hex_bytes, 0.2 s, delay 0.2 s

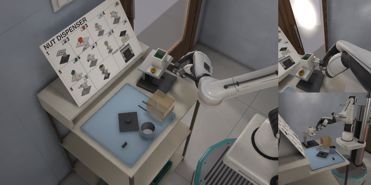R 169 961 845, -49 71 50, 49 -25 84, 15, tips 22 41 176, 21 90 178, 10 64 89, -15 61 79, -31 60 72. Camera 1138, 0 81 59, 100 0 0

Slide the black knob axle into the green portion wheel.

82B7FB830800800800FFF800800800800800800800800800800800800800800800
